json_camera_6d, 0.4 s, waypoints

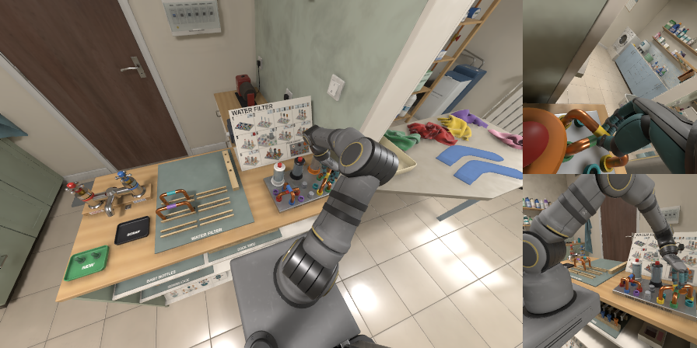R 295 8 775, 2 63 78, 84 42 -35, 8, tips 13 28 104, 18 48 105, 5 49 105. Base. Head -19 51. Camera 1546, 0 -63 -78
{"arm": {"position": [0.295, 0.008, 0.775], "rotation": [0.543, -0.661, 0.519, 0.840, 0.415, -0.349], "gripper": 0.008, "thumb": [0.013, 0.028, 0.104], "index": [0.018, 0.048, 0.105], "middle": [0.005, 0.049, 0.105]}, "base": [0.000, 0.000, 0.000], "head": [-0.330, 0.890]}

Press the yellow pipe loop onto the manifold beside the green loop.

{"arm": {"position": [0.294, 0.017, 0.785], "rotation": [0.542, -0.657, 0.524, 0.840, 0.416, -0.347], "gripper": 0.000, "thumb": [0.019, 0.065, 0.083], "index": [0.016, 0.021, 0.090], "middle": [0.004, 0.038, 0.100]}, "base": [0.000, 0.000, 0.000], "head": [-0.329, 0.890]}
